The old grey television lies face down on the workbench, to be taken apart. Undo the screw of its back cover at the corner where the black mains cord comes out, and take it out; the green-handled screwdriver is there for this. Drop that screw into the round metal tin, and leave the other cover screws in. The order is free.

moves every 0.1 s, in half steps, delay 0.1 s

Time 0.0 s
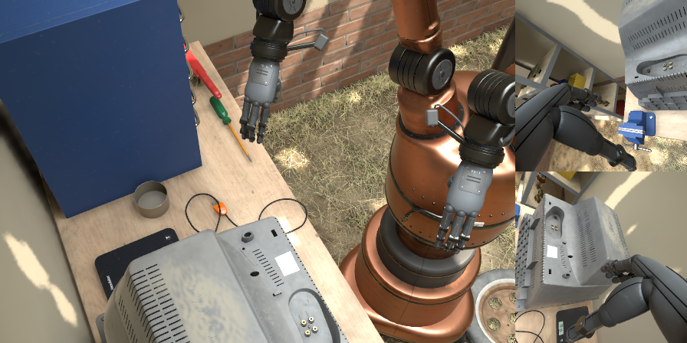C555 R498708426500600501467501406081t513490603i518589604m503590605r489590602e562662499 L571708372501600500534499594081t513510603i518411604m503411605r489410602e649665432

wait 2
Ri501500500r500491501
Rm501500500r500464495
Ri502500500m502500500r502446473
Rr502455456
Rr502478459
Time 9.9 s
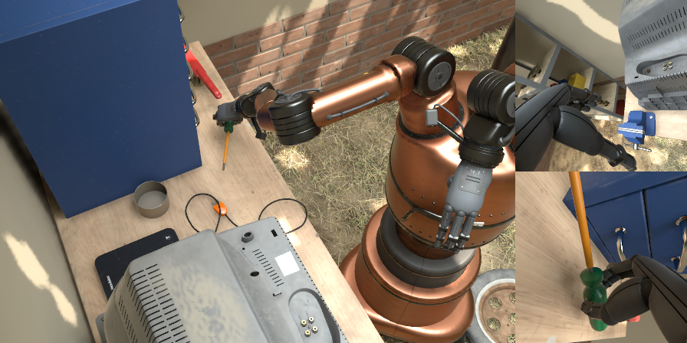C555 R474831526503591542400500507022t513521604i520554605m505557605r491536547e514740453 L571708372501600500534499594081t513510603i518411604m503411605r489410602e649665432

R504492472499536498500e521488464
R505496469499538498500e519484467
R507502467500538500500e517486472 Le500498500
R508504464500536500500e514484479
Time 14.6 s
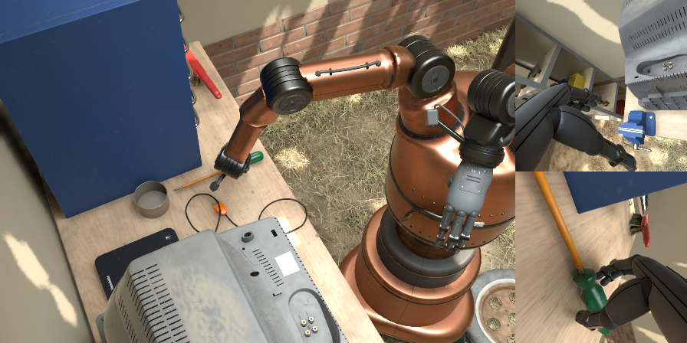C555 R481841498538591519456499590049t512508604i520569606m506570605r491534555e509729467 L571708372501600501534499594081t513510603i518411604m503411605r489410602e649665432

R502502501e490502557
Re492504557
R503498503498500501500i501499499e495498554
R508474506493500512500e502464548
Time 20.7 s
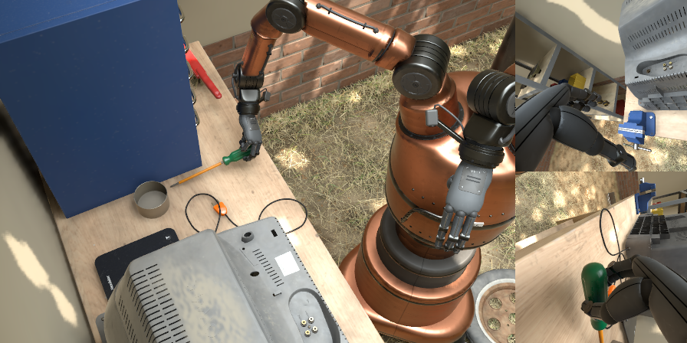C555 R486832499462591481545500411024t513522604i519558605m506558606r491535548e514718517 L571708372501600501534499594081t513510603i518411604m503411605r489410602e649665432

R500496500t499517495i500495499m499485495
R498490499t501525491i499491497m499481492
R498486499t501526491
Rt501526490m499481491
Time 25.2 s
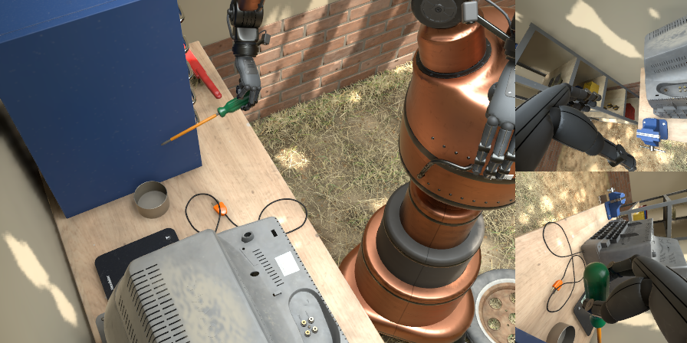C555 R485778499462591481545500411019t513524604i520555604m509557606r491537546e514665517 L571656372501600501534499594081t513510603i518411604m503411605r489410602e646612437

Le481500527
Le480500525
R502496499 L501502502e484502522
R506494494499504496500 L500512508501498502500e493500517
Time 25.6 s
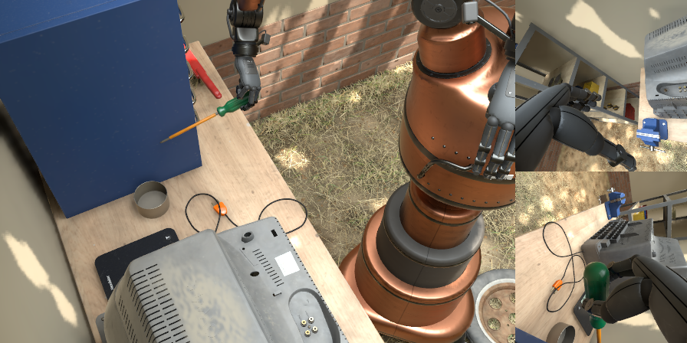C555 R485778499462591481545500411019t514524604i520555604m508557606r491537546e514665517 L571656372501600501534499594081t513510603i518411604m503411605r489410602e642612443

R515492487496508493500 L500526515503498503500
R523486478495512491500 L500544521504496505500
R529480470492514488500 L500560527504494505500
R531476464491518484500 L500574535506494506500
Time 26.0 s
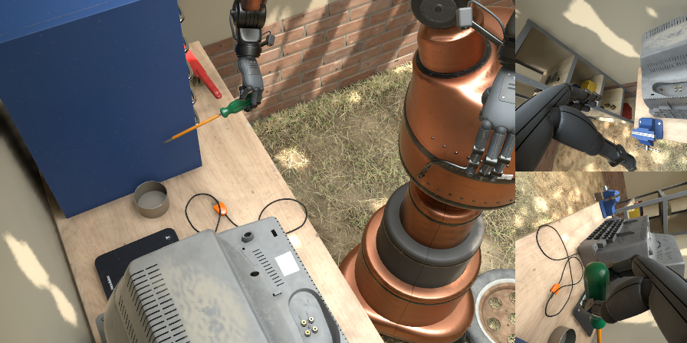C555 R488777496465592481540496408019t514524604i520555604m508557606r491537546e515663517 L571662375498600502532499595081t513510603i518411604m503411605r489410602e641612446

R534476460490522482500 L498582540507494508500
R533474459490522482500 L498582542507494508500
R531474459490522482500 L498582540507494508500
R530472460488522481500 L500584540507494508500
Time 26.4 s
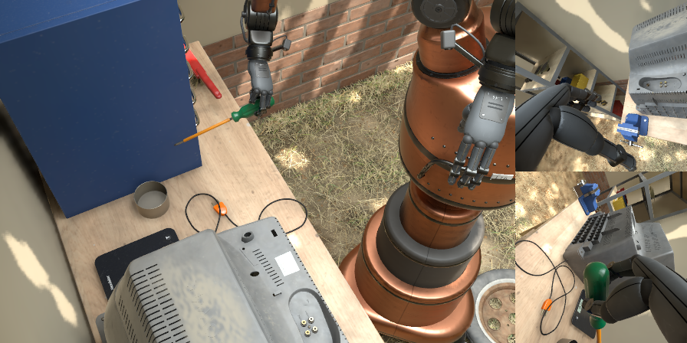C555 R496772488474594480524486404019t514524604i520555604m508557606r491537546e516657516 L570679384493600506527496596081t513510603i518411604m503411605r489410602e640611451

R526472461488522481500 L500584540506492506500
R524472463490520482500 L498582540507492508500
R522474464490520482500t502525491i500495499 L496582541507494508500
R521474464488522483500 L498584542507494508500
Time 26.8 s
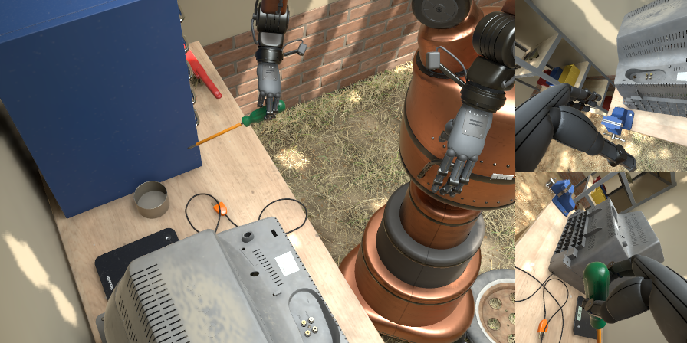C555 R502766479485596476505476403019t514524604i520555604m508557606r491537546e518653514 L569698393486598510522493597081t513510603i518411604m503411605r489410602e635613455

R517472468488522483500 L500584542507492508500
R515472468490522482500 L500582540507492508500
R515474468490522480500 L498582540505494509500
R512474471490522480500e509486502 L498584540506494506500
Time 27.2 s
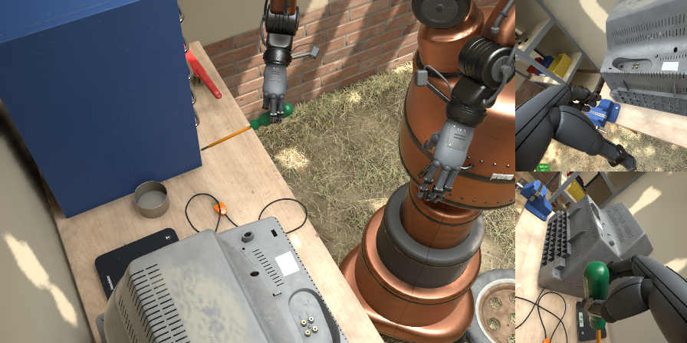C555 R507759470495595470482469406019t515524604i521555604m508557606r491537546e520648512 L569719403478596514517489598081t513510603i518411604m503411605r489410602e622620461

R511474474490522482500 L498584542506494506500
R509476474488522483500 L498584542507492508500
R507476475488522483500 L498582540507492508500
R506476477490522482500 L500582540507494508500
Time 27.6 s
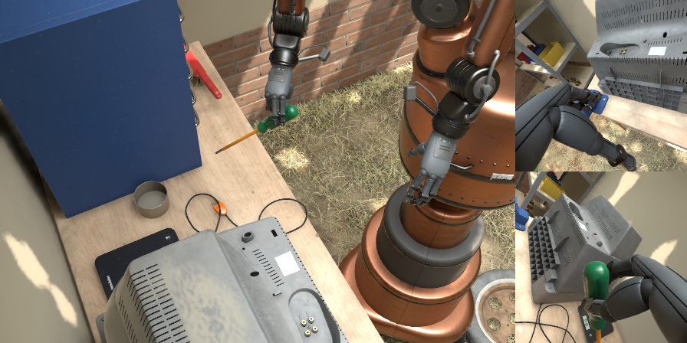C555 R509755465502593464465466413019t515524604i521555604m508557606r491537546e521646512 L568735411473595517513486598081t513510603i518411604m503411605r489410602e614627464

R505478475490522482500 L500584540507494508500
R502482472488522483500 L498584540507492508500
R499486469488522483500 L498580540507494508500
R497490463490520480500 L498570536504494507500
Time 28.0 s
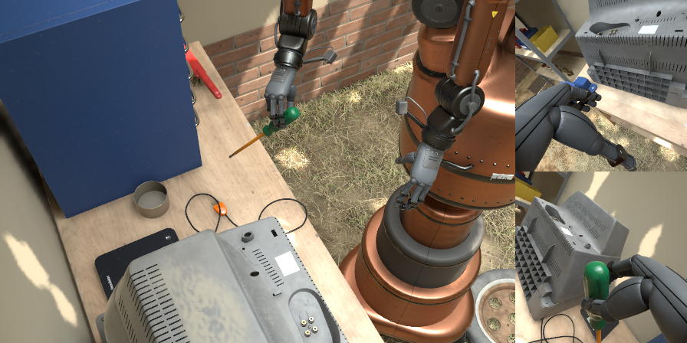C555 R510750459508589456446467423019t515524604i521555604m508557606r491537546e522644511 L567754420466592520509482598081t513510603i518411604m503411605r489410602e603640467

R495492457490520480500 L498558528504496505500
R495496456490522482500 L500540521504498505500
R492498454490522482500 L502524512503498503500
R493500456490522482500
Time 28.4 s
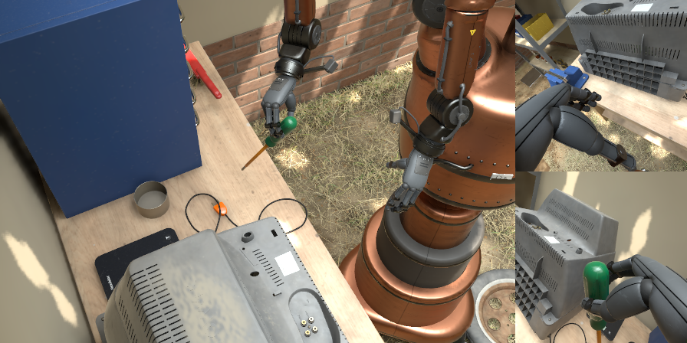C555 R509749450513584448430471435019t515524604i521555604m508557606r491537546e520645508 L566767427461590521506480598081t513510603i518411604m503411605r489410602e597651469

R492500459490522482500t500525490i499496499m496478488
R490502461490522482500
R491504463488522483500
R491506463488522483500
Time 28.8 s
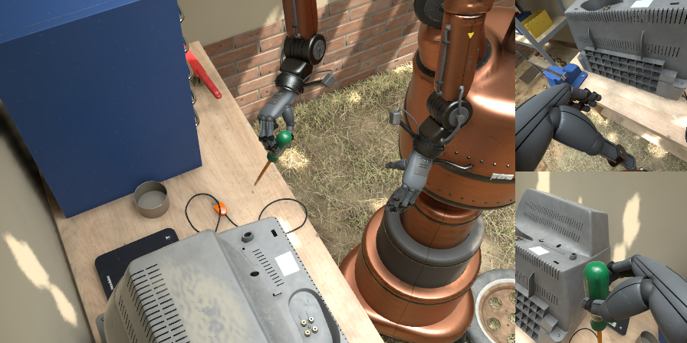C555 R507749439515577439415479452019t515524604i520555604m507556605r491537546e517649504 L566768427460589522506479598081t513510603i518411604m503411605r489410602e596652469

R491508465490524482500
R492510467490522482500
R494510473490520482500
R495508476492518486500
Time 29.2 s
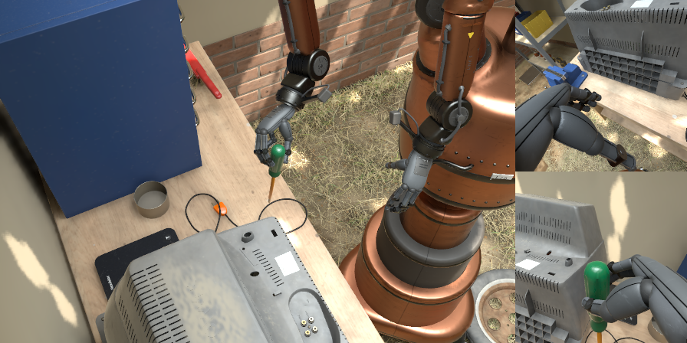C555 R505751432515571431406487467018t515525604i520555604m506556605r491537546e514653501 L566768427460589522506479598081t513510603i518411604m503411605r489410602e596652469

R497508482495516489500
R497506489496510493500
R498502492496506495500t499524491i500496499m498479489
hold
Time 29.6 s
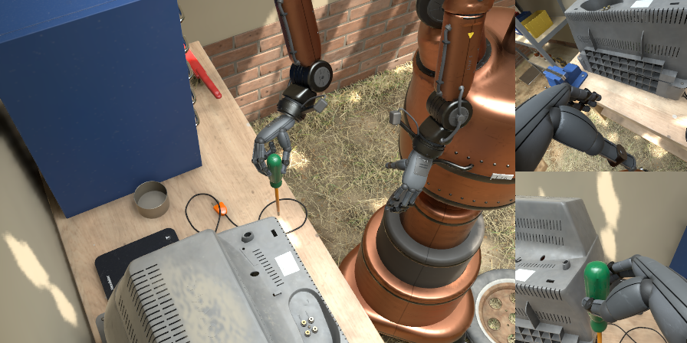C555 R504753428513566426403495478018t515525604i520555604m506556605r491537546e512657499 L566768427461589522506479598081t513510603i518411604m503411605r489410602e596652469

hold
Rt498522491i499495499m503482492
hold
hold
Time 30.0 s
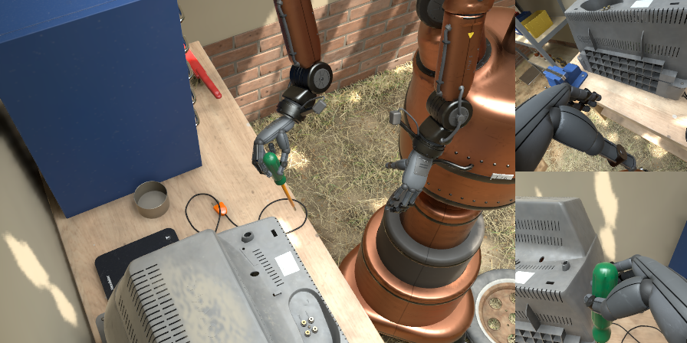C555 R504753428513566426402496480010t515530603i520552604m506552604r491537546e512657499 L566768427461589522506479598081t513510603i518411604m503411605r489410602e596652469

R503500495501498502500t498520492m496479489
R503500491497496505500t502518492i499494498m497490497
R506502486497492509500m497491497
R509504481495488512500t502519491m499491496
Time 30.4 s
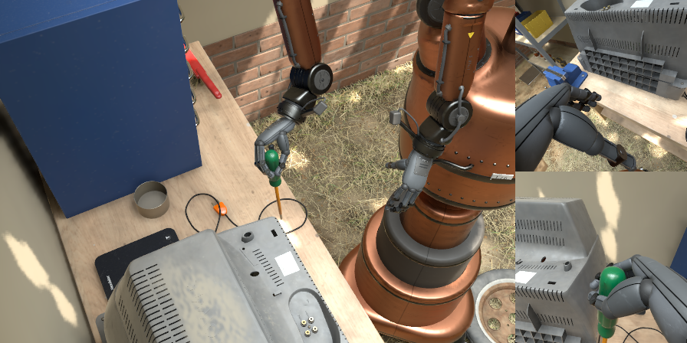C555 R504753426513565425403493477000t514535601i519548603m506546603r492537547e511659498 L566768427461589522506479598081t513510603i518411604m503411605r489410602e596652469

R509506474492486515500t502519491m498489495
R510510470493486517500
R509510474493486517500m499488493
R508508479494488514500
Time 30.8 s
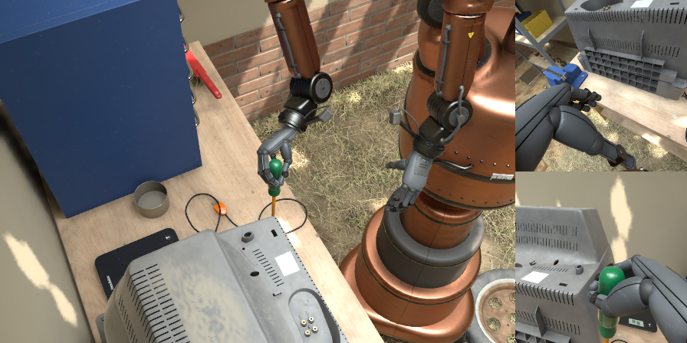C555 R506754421513563424406483469000t514535602i519547602m503546605r492537547e509665497 L566768427461589522506479598081t513510603i518411604m503411605r489410602e596652469

R506506486497492509500
R504502493498494507500t501520490m501487492
R503500497
hold
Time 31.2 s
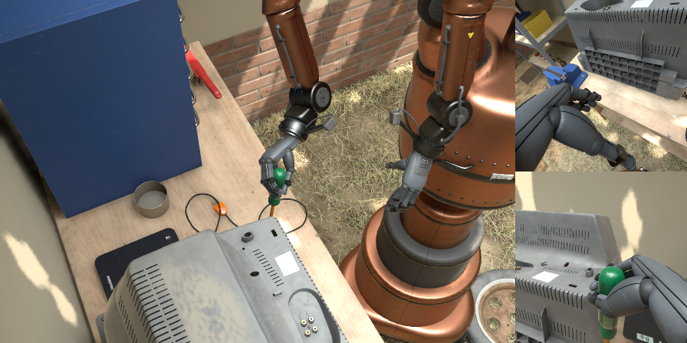C555 R507756418514561422411474463000t514535602i519547602m504545604r492537546e508670496 L566768427461589522506479598081t513510603i518411604m503411605r489410602e596652469

hold
R500498500t501524487i499495499m500486491
R499498498t503532479i498490496m499481487
R499498496501500498500t504533478
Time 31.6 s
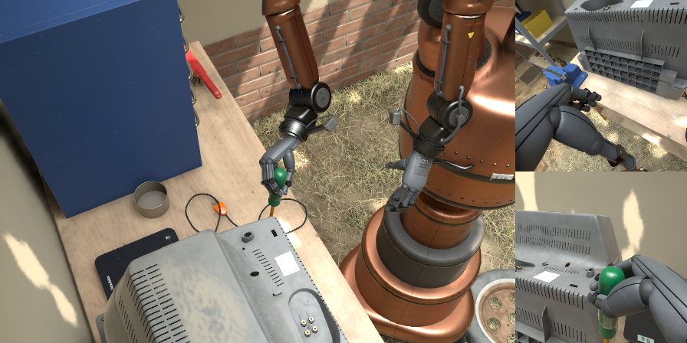C555 R507756417514561422411473463000t514536602i519546602m505545604r492537547e508670496 L566768427461589522506479598081t513510603i518411604m503411605r489410602e596652469

R499498496t504533478i499490496m498481487r500499500
R498496494503500497500
R498496494505498494500t503532478
R500498494505498494500
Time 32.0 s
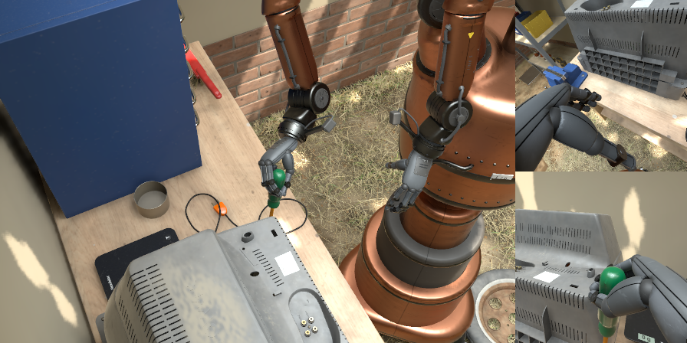C555 R507756416516562423410476462000t514536602i519545602m506544604r492537547e508668494 L566768427461589522506479598081t513510603i518411604m503411605r489410602e596652469

R500498494503500495500
R498498494503500495500
R498498494
hold
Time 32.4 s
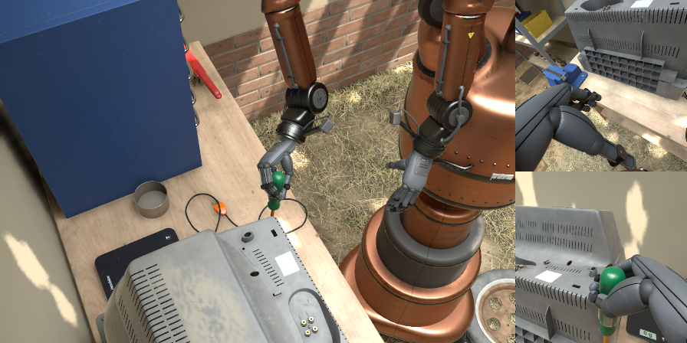C555 R507756415519564425410481461000t513536601i519544602m506544604r492537547e508666493 L566768427461589522506479598081t513510603i518411604m503411605r489410602e596652469

R501498498502500499500i498493497
hold
hold
hold
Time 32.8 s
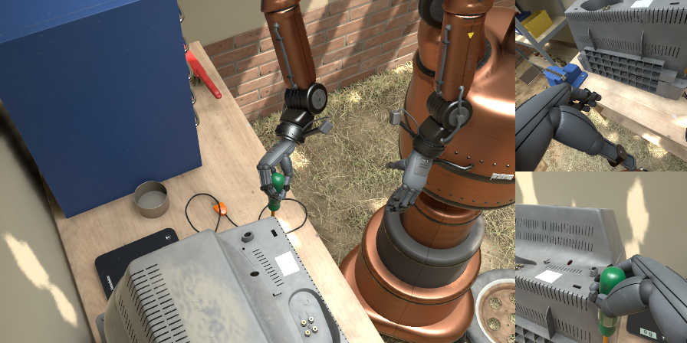C555 R507756414519564426410481461000t513537601i518545602m506544604r492537547e509666493 L566768427461589522506479598081t513510603i518411604m503411605r489410602e596652469

R503504497506496498500
R506508494510494497500
R505504494508496498500
hold
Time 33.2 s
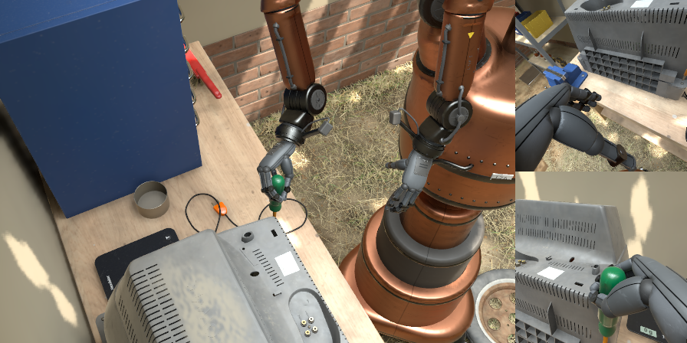C555 R508757414521566428410484458000t513537601i518545602m506544604r492537547e509665492 L566768427461589522506479598081t513510603i518411604m503411605r489410602e596652469

hold
Rt502532478i500493498m497481486
R501500502
R498508501
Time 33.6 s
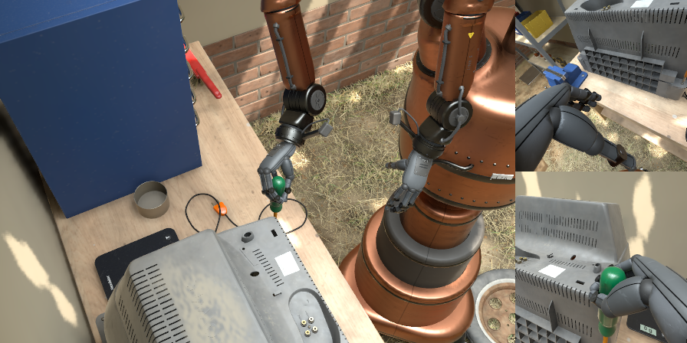C555 R508757414522567429411485458000t513537601i518545602m506544604r492537547e509664491 L566768427461589522506479598081t513510603i518411604m503411605r489410602e596652469

R496514499
R498512499
R500506500
R502504501
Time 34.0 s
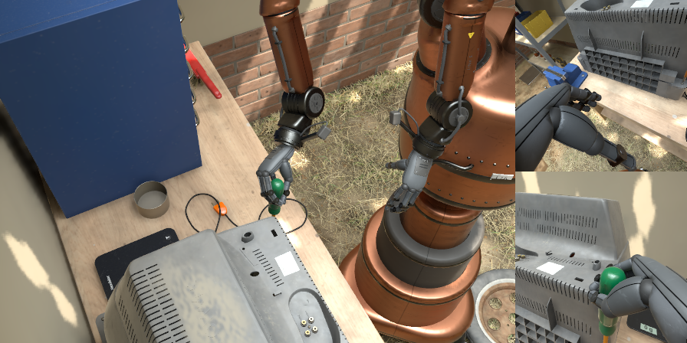C555 R507760413522567429411485458000t513537601i519545602m506544604r492537547e508667491 L566768427461589522506479598081t513510603i518411604m503411605r489410602e596652469

R501504502
R500504500
R500504500
hold
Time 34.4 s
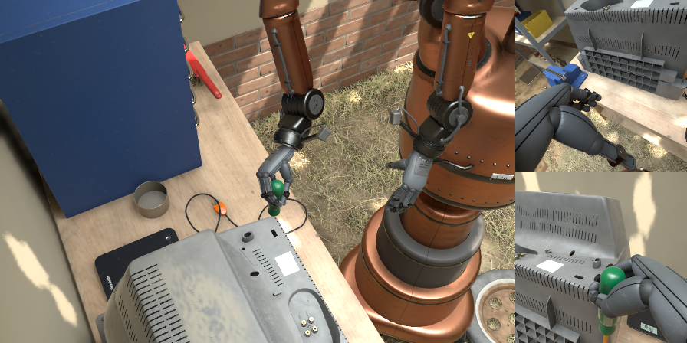C555 R507760413522567429411485458000t513537601i519545602m506544604r492537547e508668491 L566768427460589522506479598081t513510603i518411604m503411605r489410602e596651469

hold
R500494500e501498510
R501486502e503490510
R504486505
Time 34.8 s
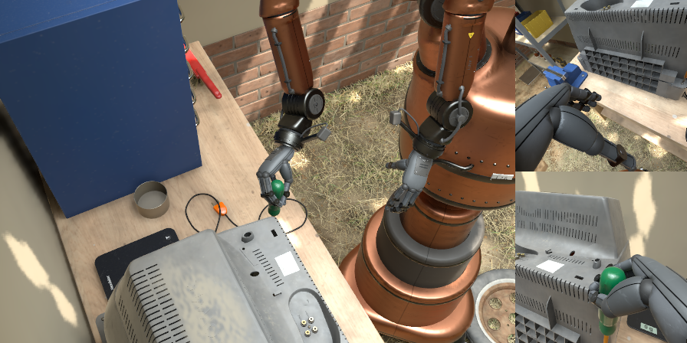C555 R507759414522567429411485458000t513537601i519545602m506544604r492537547e508667492 L566768427461589522506479598081t513510603i518411604m503411605r489410602e596651469

R508492506
hold
hold
hold
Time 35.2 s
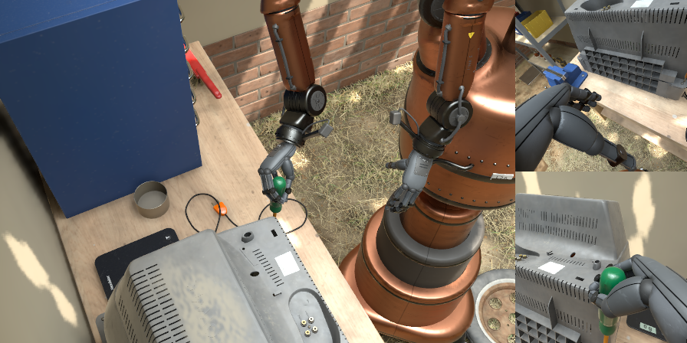C555 R508758414522567429411485458000t513537601i519545602m506544604r492537547e508666492 L567768427460589522506479598081t513510603i518411604m503411605r489410602e596652469

R502502499
R504502499
R504504499
R502506499i498494498m497481485
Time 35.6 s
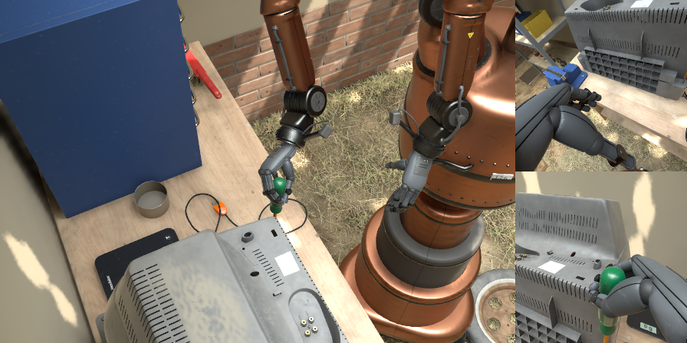C555 R508759414522567429411485458000t513537601i519545602m506544604r492537547e508667492 L566768427461589522506479598081t513510603i518411604m503411605r489410602e596651469

R500506500
R500504500
R500504500
R502506501
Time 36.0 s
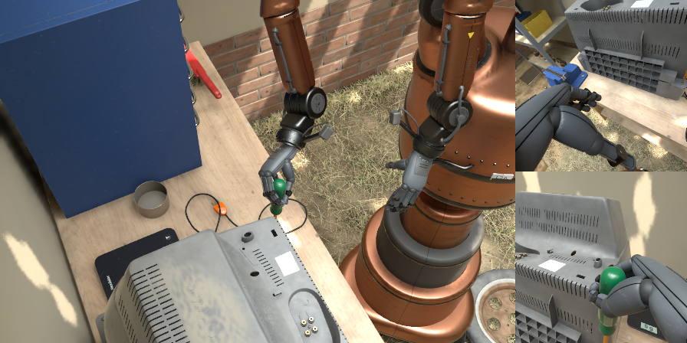C555 R508760414522567429411484458000t513537601i518546603m506544604r492537547e508668492 L566768427460589522506479598081t513510603i518411604m503411605r489410602e596651469

R502506501
hold
Rt501532479m497480485
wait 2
R500510500
R500514500
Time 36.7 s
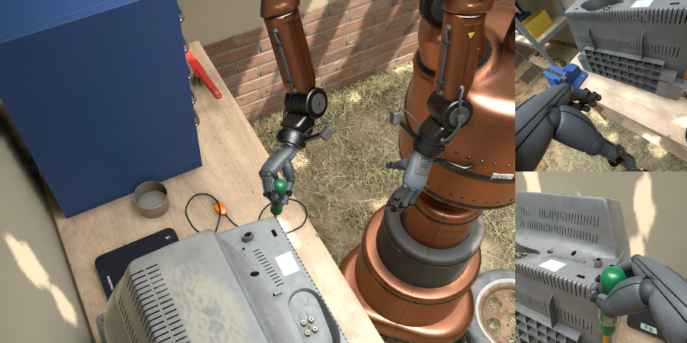C555 R508760414521567429411484458000t513537601i518546603m506543604r492537547e508668492 L567768427460589522506479598081t513510603i518411604m503411605r489410602e596652469

R501518502
R501522504501496498500
R502520506501474496500t505532478i499487494m498483489
R503518510501450496500
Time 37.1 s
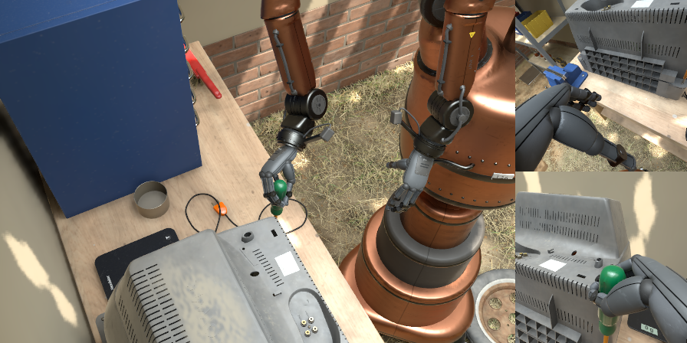C555 R509761414522567429411483457000t515537601i518546603m506544604r492537547e508669492 L567768427460589522506479598081t513510603i518411604m503411605r489410602e596652469

R500518513501440498500e500508513
R500516515502438499500e499498475
R502514512504436499500
R501512510505436496500t498529479
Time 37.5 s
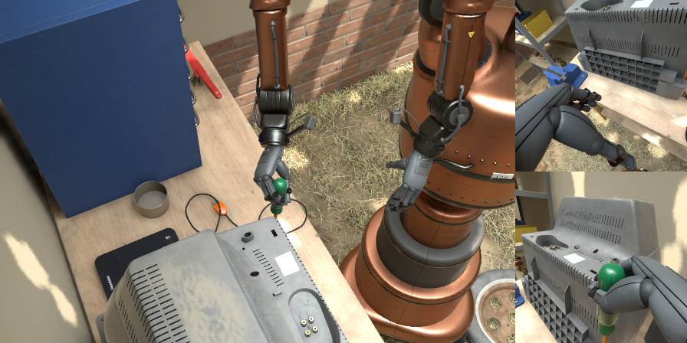C555 R510761416550567445440482422000t520539601i519546603m505544604r492536545e508668491 L567768428460589522506479598081t513510603i518411604m503411605r489410602e596652469

R502512512503436497500
R500512513504434499500
R498512513504434499500
R498512513503434497500
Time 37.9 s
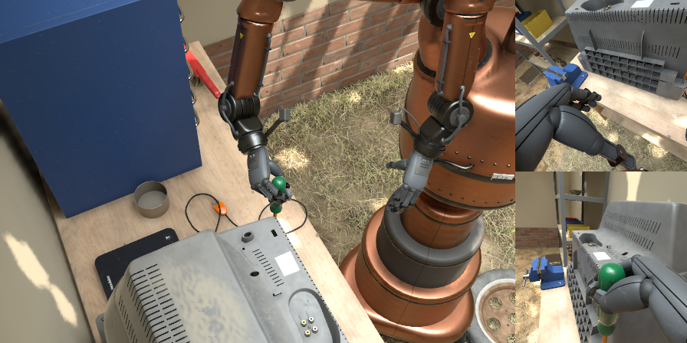C555 R510762419569568474481483403000t520539601i519547603m505544604r492536545e508672478 L567768427460589522506479598081t513510603i518411604m503411605r489410602e596652469

R497512511504434499500t497528480i497486493
R497512509504436499500t499529480i498487494
R497512509506436498500
R497512509506434498500e521572418 Le500500500
